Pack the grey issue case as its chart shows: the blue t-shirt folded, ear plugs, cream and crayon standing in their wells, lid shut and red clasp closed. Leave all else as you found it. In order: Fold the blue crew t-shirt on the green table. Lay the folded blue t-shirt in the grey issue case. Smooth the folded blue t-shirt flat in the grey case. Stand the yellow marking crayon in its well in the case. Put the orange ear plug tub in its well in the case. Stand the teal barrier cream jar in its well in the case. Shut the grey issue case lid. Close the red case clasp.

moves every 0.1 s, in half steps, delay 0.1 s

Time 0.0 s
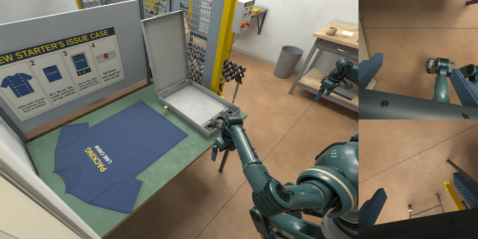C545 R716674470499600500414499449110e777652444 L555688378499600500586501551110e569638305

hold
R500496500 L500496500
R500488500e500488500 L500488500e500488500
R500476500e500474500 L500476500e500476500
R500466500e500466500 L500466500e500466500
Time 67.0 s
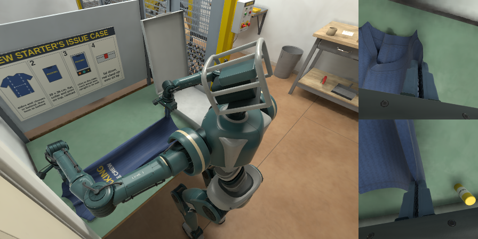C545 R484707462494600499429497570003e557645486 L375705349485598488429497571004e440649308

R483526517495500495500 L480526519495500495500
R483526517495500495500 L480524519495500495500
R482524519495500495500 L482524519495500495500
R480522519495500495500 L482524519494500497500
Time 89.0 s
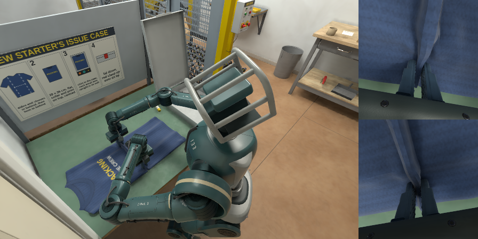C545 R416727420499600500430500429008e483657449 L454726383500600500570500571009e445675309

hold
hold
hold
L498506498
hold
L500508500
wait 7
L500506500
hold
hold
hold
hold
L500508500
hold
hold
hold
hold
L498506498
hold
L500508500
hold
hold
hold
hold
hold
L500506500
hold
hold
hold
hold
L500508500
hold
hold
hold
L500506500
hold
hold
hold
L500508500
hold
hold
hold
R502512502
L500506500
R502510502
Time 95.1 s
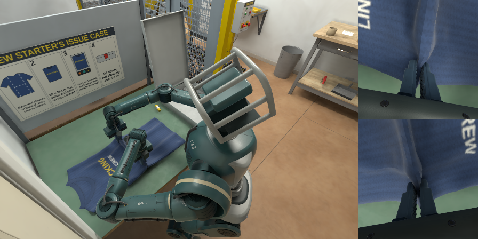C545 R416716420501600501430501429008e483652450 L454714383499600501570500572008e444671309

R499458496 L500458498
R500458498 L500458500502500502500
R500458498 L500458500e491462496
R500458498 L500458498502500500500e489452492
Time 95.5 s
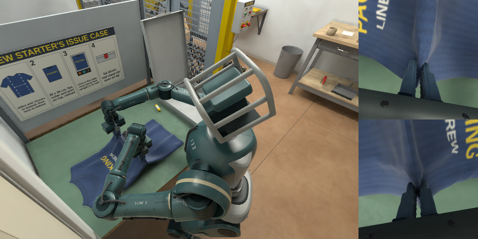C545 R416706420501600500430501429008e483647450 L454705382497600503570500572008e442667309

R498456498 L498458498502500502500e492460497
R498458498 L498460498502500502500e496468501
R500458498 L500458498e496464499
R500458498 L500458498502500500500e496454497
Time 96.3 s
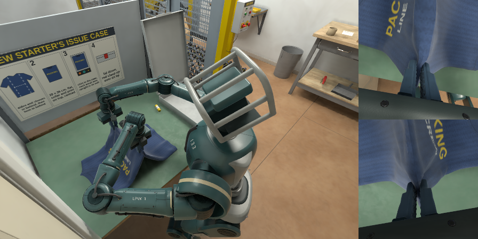C545 R416687419501600500430501429008e483638449 L454686381494600506570500572008e440649308

R500458498 L498458500e502458498
R500458498 L500458498502500500500
R500460498 L500458498502500502500
R500458498 L498458498502500502500e505464497
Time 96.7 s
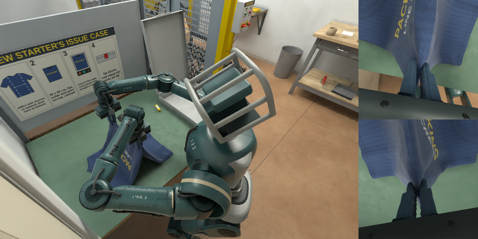C545 R416678419501600501430501429008e483633448 L454677381493600507570500572008e440641307

R500456498498500500500 L500458500502500502500e507452495
R500456498 L500456498502500502500e507460495
R500458498 L500458498502500502500
R500458498 L498458498502500502500
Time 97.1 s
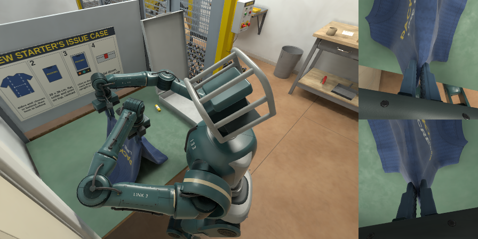C545 R416668418501600500430500429008e483629445 L454667381491599508570500572008e442632306

R500458498 L500458498504500503500e509464494
R500460498 L500460498e512456490
R500468498 L500466500e509468494
R500476498 L500476500
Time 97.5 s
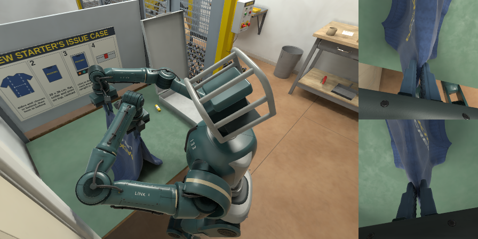C545 R416659418501600500430500429008e483624442 L454658380490599510570500572008e443625305

R500488500 L500488500
L500496500
L500500500502500502500
L500500500
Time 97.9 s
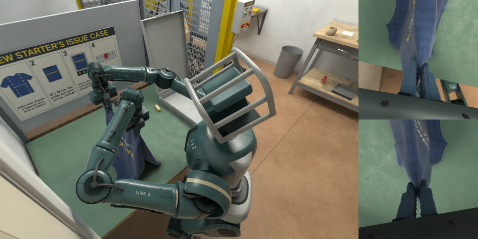C545 R416657418501600500430500429008e483623440 L454656380490599510570500572008e444623305

L500500500500500500500
hold
L500500500
hold
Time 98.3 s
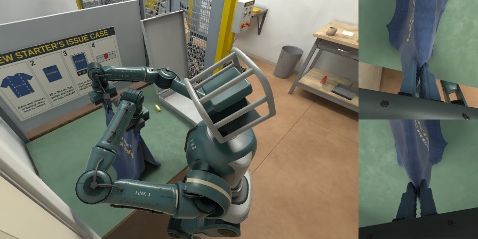C545 R416657418501600500430500429008e483623440 L454656380489599510570500572008e444623305

hold
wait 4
R500498500 L500498500
R500490500e500490498 L500490500e500488500
R500474500e500474498 L500474500e500474500
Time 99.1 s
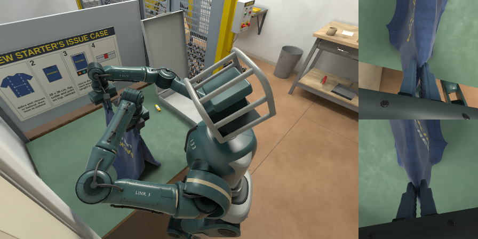C545 R416657418501600500430500429008e483623440 L454655380489599510570500572008e444623305

R500460500e499462496 L502460500e500462500
R500450500e499456494 L502450500e502456502
R500454498e499458496 L500454500e500458500
R500458498e500460498 L500460500e500460500
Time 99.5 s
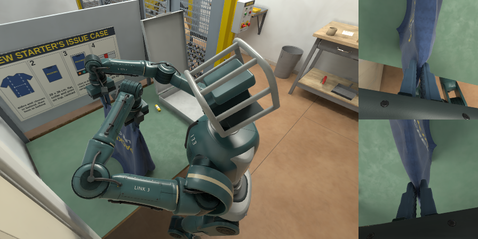C545 R416648418501600500430500429008e483615440 L454646380489599510570500571008e445615305

R500464500e500462500 L500464500e500462500
R500464502e500464502 L500464500e500464500
R500462502e500464500 L500464500e500464500
R500464500e500464500 L500464500e500464500
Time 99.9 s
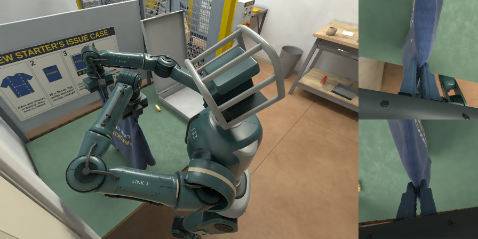C545 R416639418501600500430500429008e483607439 L454638380489599510570500572008e445606305

R500468498e500464502 L500466500e498464500
R500478500e499470506 L500476500e496470497
R500490502
hold
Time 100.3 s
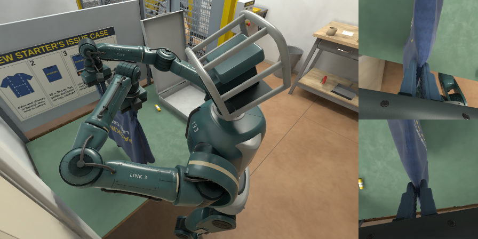C545 R416633418501600500430500429008e483599440 L454632380489599510570500572008e444599305

R500498500 L500498500
R500492498e500494498 L500492500e500492500
R502490498e500492500 L500490500e498490500
R502492500e500492500 L500492500e498490500
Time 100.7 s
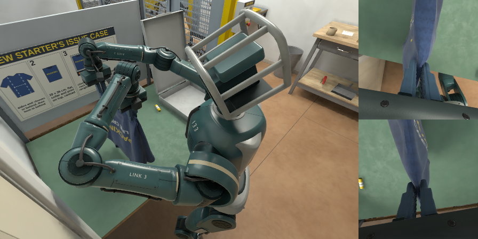C545 R416632418501600500430500429008e483598440 L454631380489599510570500572008e444598305

R500494502e500492500 L500492500e500492500
R500490500e500490498 L500490500e498490500
R500488498e498490498 L500490498e500490500
R500490498e498490498 L500490498e498492500
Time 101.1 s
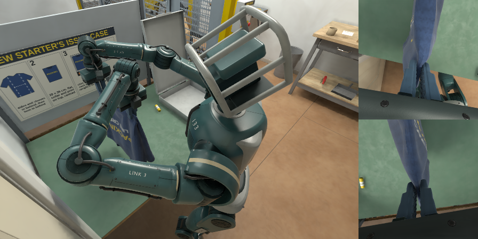C545 R416631418501600500430500429008e483597440 L454629380489599510570500572008e444596305

R500492500e500490500 L500492500e500492500
R500492502e500492500 L500492502e500490500
R500492502e500492500 L502492500e500492500
R500492500e500494500 L502492500e500494500
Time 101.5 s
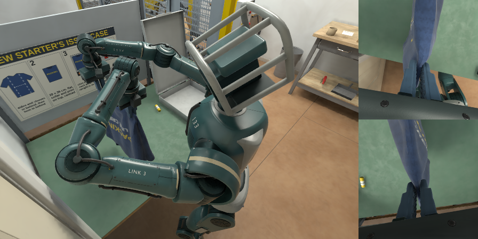C545 R416629418501600500430500429008e483595440 L454627380489599510570500572008e444594305

Re500494500 L500494500e500494500
R500496500
L500498500
hold
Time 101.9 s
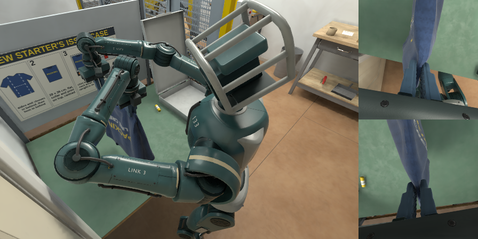C545 R416628418501600500430500429008e483593440 L454627380489599510570500572008e444593305

hold
hold
hold
hold
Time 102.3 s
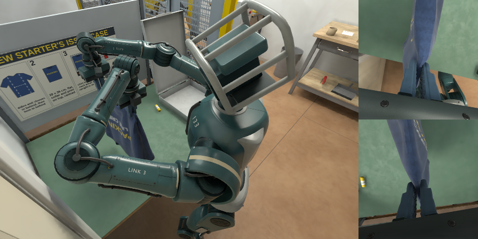C545 R416628418501600500430500429008e483593440 L454626380489599510570500572008e444593305

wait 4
R504496503500502502500 L498498498500502502500
R505494505499504504500 L494498497500506502500
R507494507497508504500 L494496497498508502500
R506494509498510502500 L494496497495508503500
